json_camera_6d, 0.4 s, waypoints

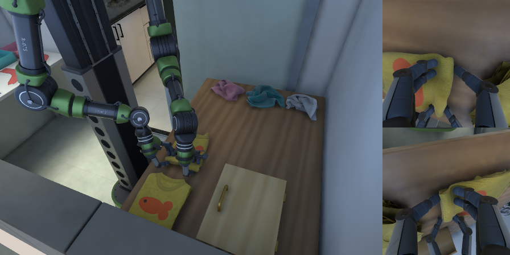R -97 134 1014, 54 50 68, 32 -86 38, 23, tips 0 -19 143, 12 21 145, -12 21 145. L 9 162 973, 24 54 80, -34 82 -45, 32, tips 0 24 145, 12 -25 146, -12 -26 146. Base. Camera 813, -7 -72 -69
{"right": {"position": [-0.097, 0.134, 1.014], "rotation": [-0.777, -0.012, 0.629, 0.325, -0.864, 0.385], "gripper": 0.023, "thumb": [0.000, -0.019, 0.143], "index": [0.012, 0.021, 0.145], "middle": [-0.012, 0.021, 0.145]}, "left": {"position": [0.009, 0.162, 0.973], "rotation": [0.909, 0.162, -0.385, -0.339, 0.824, -0.454], "gripper": 0.032, "thumb": [0.000, 0.024, 0.145], "index": [0.012, -0.025, 0.146], "middle": [-0.012, -0.026, 0.146]}, "base": [0.000, 0.000, 0.000]}

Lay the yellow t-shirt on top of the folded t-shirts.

{"right": {"position": [-0.095, 0.130, 1.018], "rotation": [-0.776, -0.015, 0.631, 0.323, -0.868, 0.378], "gripper": 0.000, "thumb": [0.000, -0.007, 0.141], "index": [0.012, 0.009, 0.143], "middle": [-0.012, 0.010, 0.143]}, "left": {"position": [0.012, 0.159, 0.977], "rotation": [0.908, 0.162, -0.387, -0.335, 0.835, -0.435], "gripper": 0.021, "thumb": [0.000, 0.019, 0.145], "index": [0.012, -0.018, 0.147], "middle": [-0.012, -0.020, 0.147]}, "base": [0.000, 0.000, 0.000]}
